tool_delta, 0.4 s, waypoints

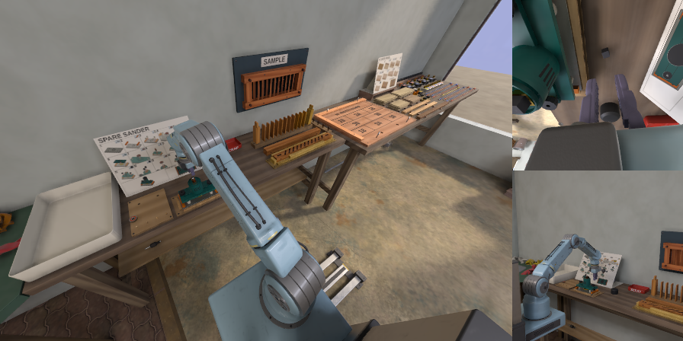R -319 602 605, 0 100 0, -69 0 72, 21. Base. Camera 682, 0 70 72, 100 0 0

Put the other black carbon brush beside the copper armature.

R497508568500500484500
